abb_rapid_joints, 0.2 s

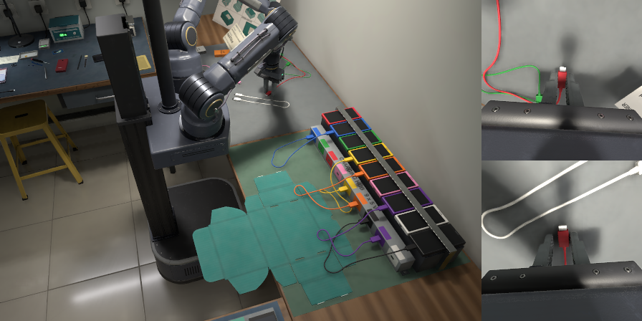R joints -27 75 20 80 -49 50 -143, 419 143 13, 0 0 -100, -62 79 0, 26. L joints 46 52 45 93 -65 61 -117, 492 331 60, 0 -1 -100, -59 81 0, 12. Torso joints 551. Base. Camera -86 -1170 998, 19 68 -71, 96 -28 -2
T_ROB_R: MoveAbsJ [-27.3,75.1,19.7,80.0,-48.9,50.4,-143.5], vmax, fine, tool0;
T_ROB_R: g_MoveTo 25.8;
T_ROB_L: MoveAbsJ [46.2,51.6,45.3,92.7,-65.1,61.5,-117.4], vmax, fine, tool0;
T_ROB_L: g_MoveTo 11.8;
Set_torso [550.9];
Set_base [0.0,0.0,0.0];

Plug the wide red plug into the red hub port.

T_ROB_R: MoveAbsJ [-27.3,75.1,19.7,80.0,-48.8,50.5,-143.5], vmax, fine, tool0;
T_ROB_R: g_MoveTo 0.0;
T_ROB_L: g_MoveTo 0.0;
Set_base [0.1,0.0,0.0];
